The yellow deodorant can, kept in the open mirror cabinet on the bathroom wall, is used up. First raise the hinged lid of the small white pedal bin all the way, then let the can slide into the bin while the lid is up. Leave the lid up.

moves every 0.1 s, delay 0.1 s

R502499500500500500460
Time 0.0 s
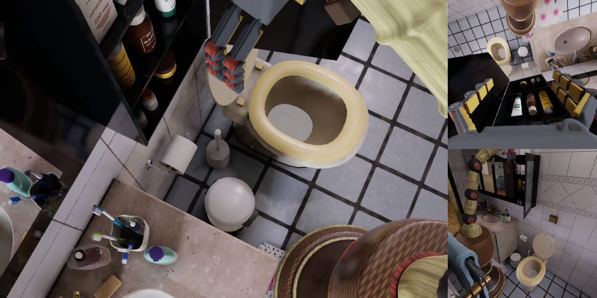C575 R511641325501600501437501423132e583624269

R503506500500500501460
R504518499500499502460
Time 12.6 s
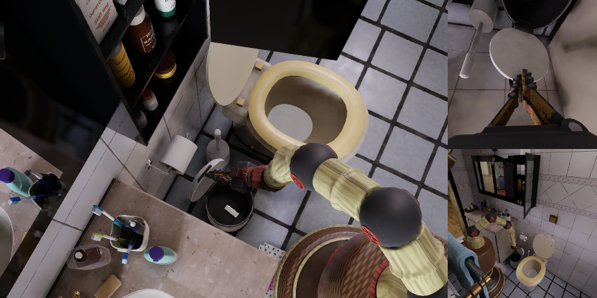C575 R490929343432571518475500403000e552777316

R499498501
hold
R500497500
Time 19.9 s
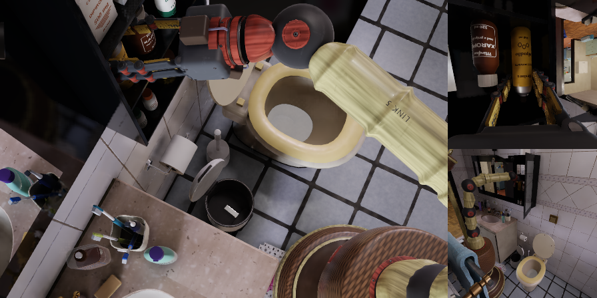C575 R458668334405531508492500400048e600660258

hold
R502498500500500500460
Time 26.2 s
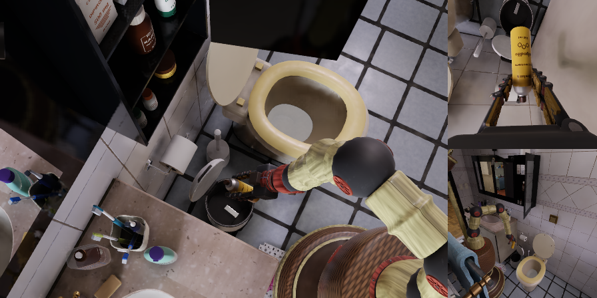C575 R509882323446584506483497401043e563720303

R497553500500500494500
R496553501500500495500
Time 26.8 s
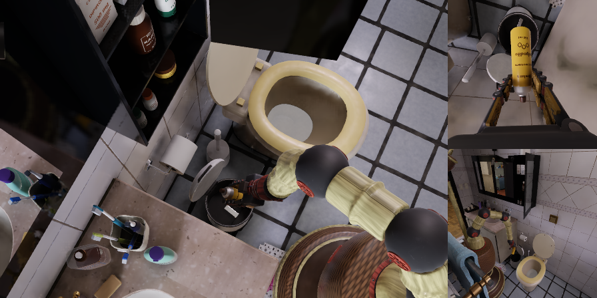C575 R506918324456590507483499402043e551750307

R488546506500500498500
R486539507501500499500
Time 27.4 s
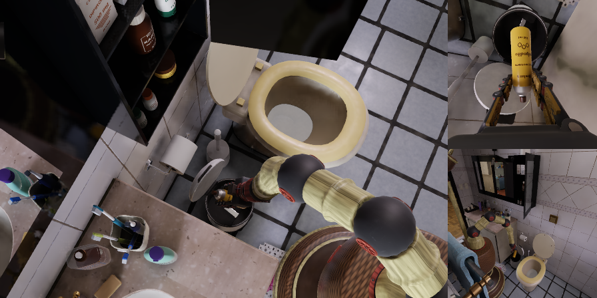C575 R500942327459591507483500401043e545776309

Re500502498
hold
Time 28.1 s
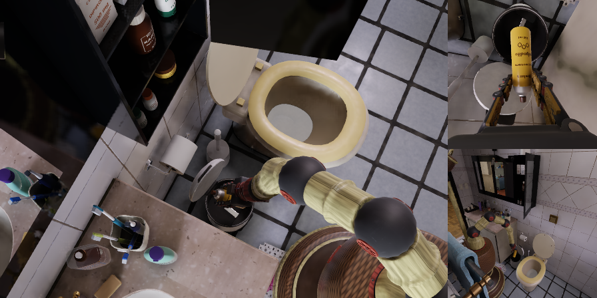C575 R499942327459591507483500401043e545776308

R500498500
hold
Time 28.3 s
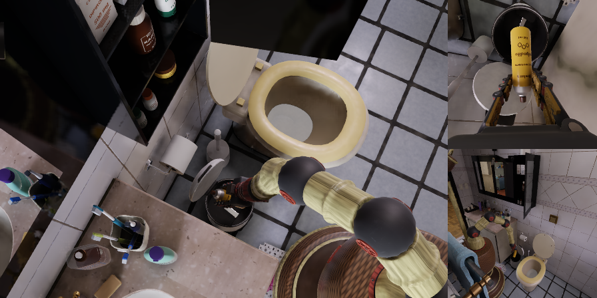C575 R499942327459591507483500401043e545777308

hold
R502510500
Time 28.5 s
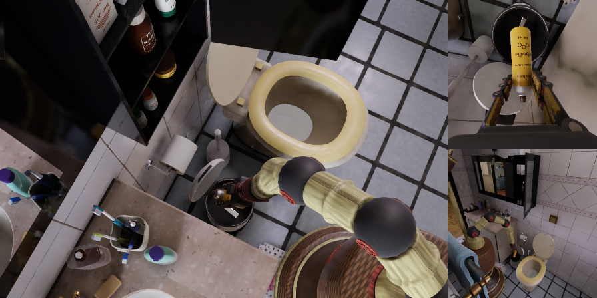C575 R499942327459591507483500401043e545777308

R502523501500501499500
R503537501
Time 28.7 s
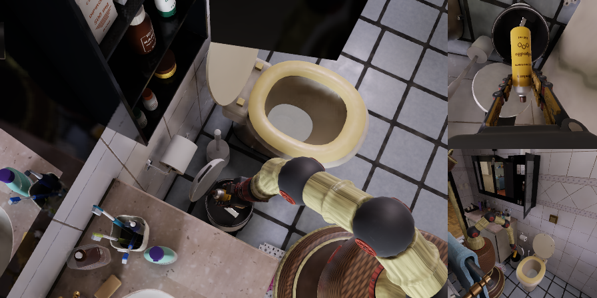C575 R499943327459591507483500401043e545778308

R500543502
R501548500
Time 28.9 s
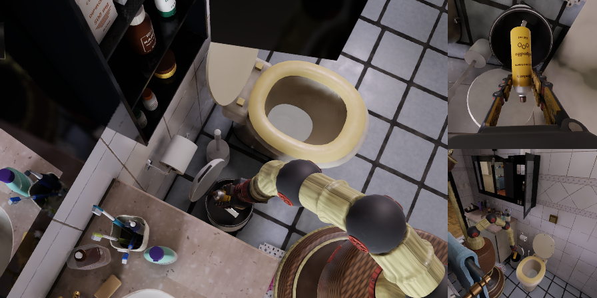C575 R499954328460591507483500402043e545786309

R500548500
R501548499
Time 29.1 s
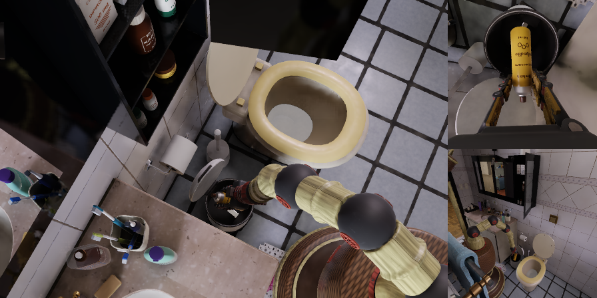C575 R499965328460591507483500402043e545796308

R500548499
R500545500
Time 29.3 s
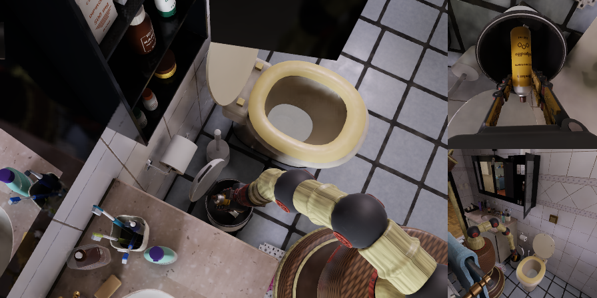C575 R499973328460591507483500402043e546807308

R500542500
R499535500
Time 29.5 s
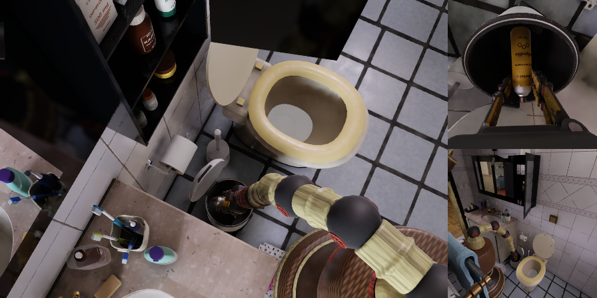C575 R499985328460591507483500402043e547818306

R499529499
R499520500500500501500
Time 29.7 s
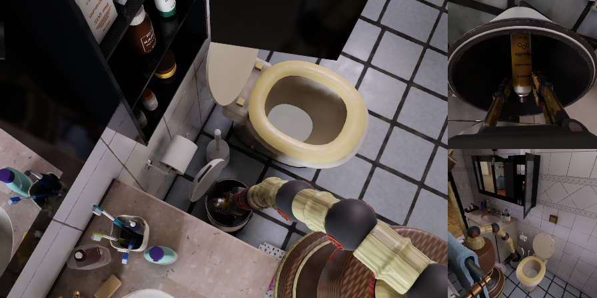C575 R499993328460591507483500402043e548827305

R501514500500500501529e508521494
R501506500
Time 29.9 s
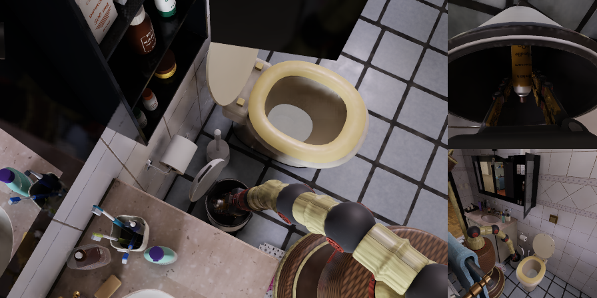C575 R499997328459591507483499402043e549833304

R500501500
R499499501
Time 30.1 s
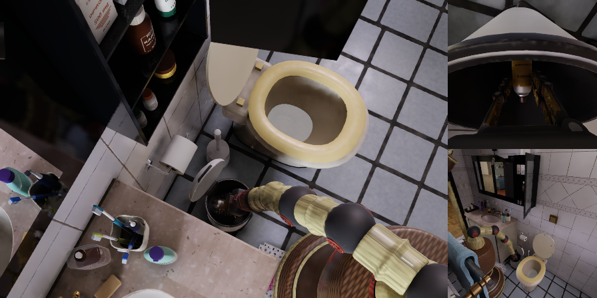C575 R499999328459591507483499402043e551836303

hold
hold
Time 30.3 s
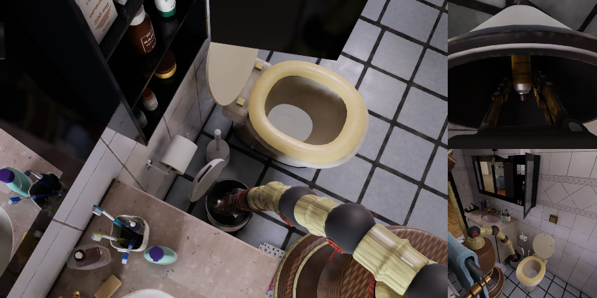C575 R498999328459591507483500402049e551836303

hold
hold
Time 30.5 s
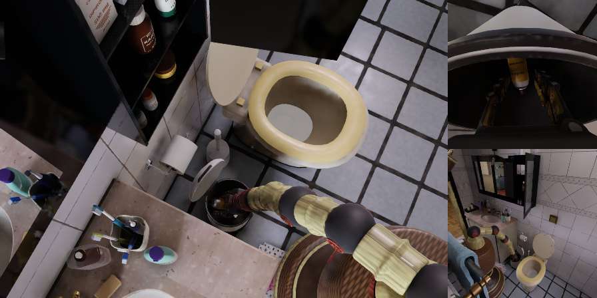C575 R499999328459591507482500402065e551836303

hold
hold
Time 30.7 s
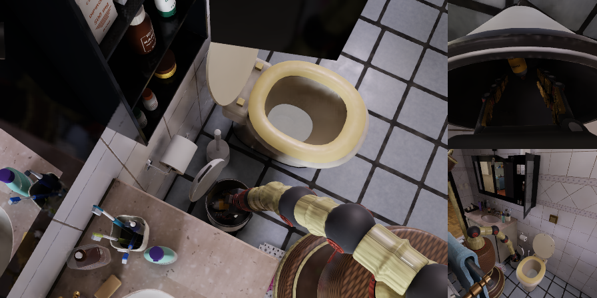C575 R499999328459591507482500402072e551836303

hold
hold
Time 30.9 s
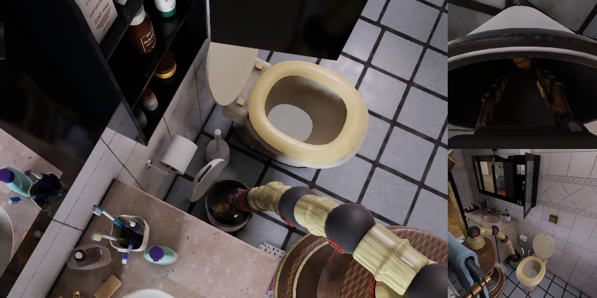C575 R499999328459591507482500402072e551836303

hold
R501497499
hold
R500498499
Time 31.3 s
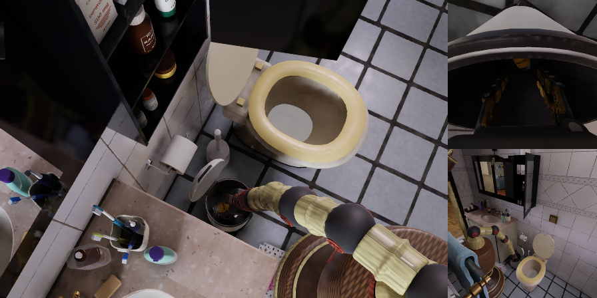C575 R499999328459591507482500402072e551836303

hold
hold
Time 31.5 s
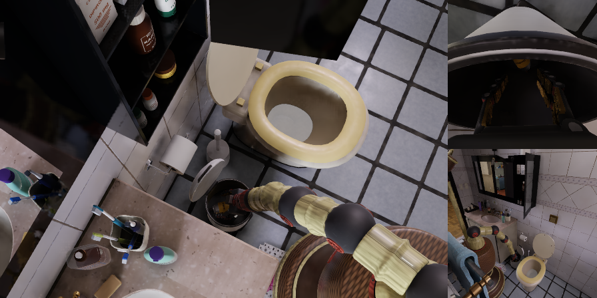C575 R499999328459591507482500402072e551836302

R501485500
R501471500
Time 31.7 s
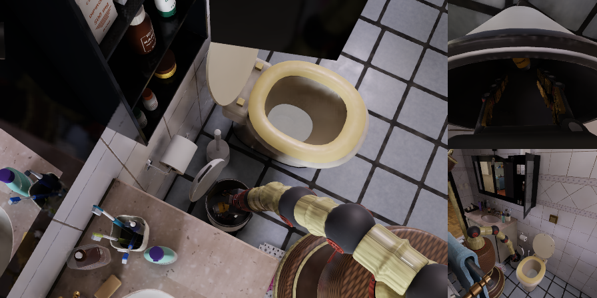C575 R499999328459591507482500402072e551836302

R499456501500499500500
R501449499
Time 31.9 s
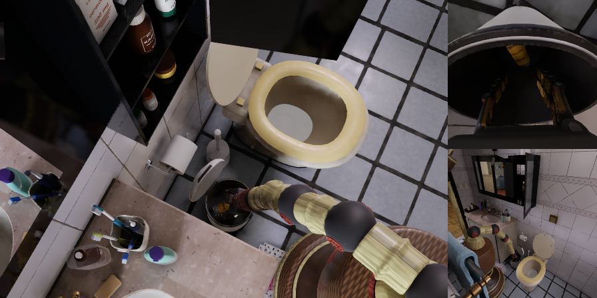C575 R499994328459591507482500402072e550830304

R500443500
R501441499500500500540
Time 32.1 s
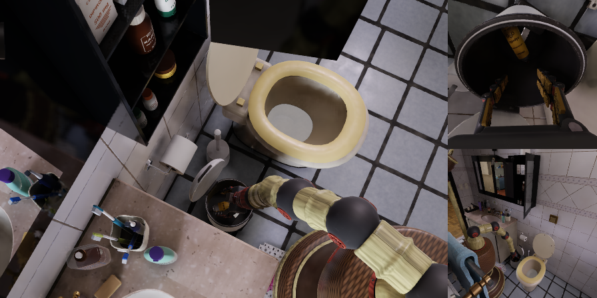C575 R499987328459591507483500401072e548819306

R501440498500500500540
R501440497499500500540
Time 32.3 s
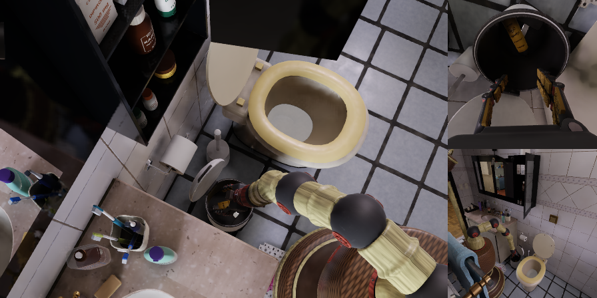C575 R499972328459591507483500401072e546807307

R502441496499499499540
R504442495499499499540
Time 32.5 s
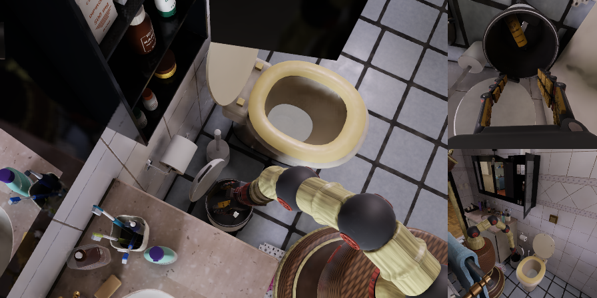C575 R499959327459591507483500402078e545794308

R505445493500499500540
R505450493500499500537
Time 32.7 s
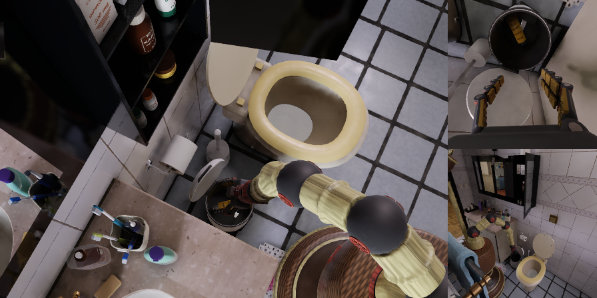C575 R500947327460591507483500401095e545782308

R504462494
R503474495
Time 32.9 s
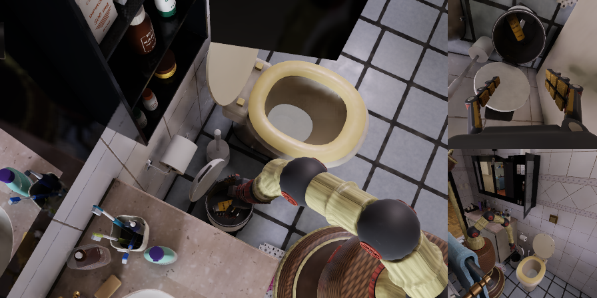C575 R501937325459591507484500401112e546771307

R503486497
hold
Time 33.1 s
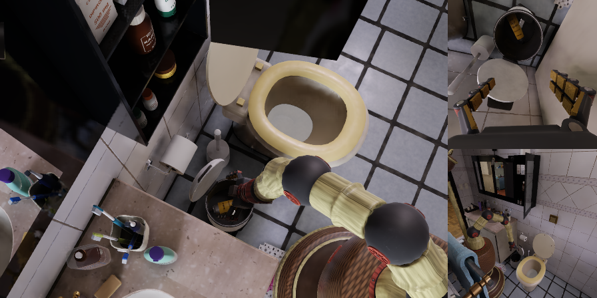C575 R501931324460591507484500401129e546766306

hold
hold
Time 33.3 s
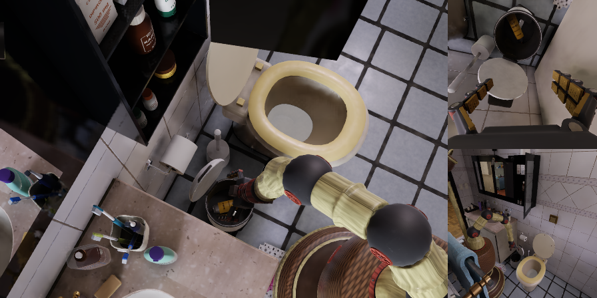C575 R501930324460591507484500401132e546764306

hold
hold
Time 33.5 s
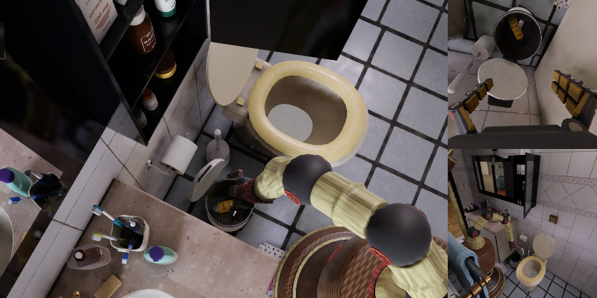C575 R502930324460591507484500401132e546765306

hold
hold
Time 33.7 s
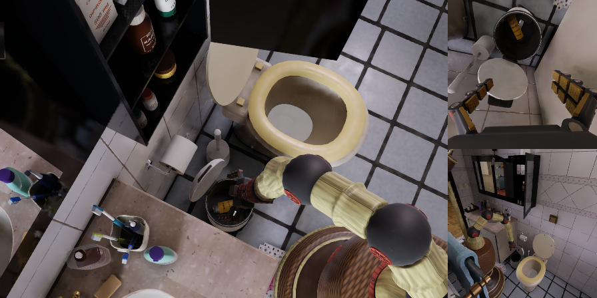C575 R502930324460591507484500401132e546765306

hold
hold
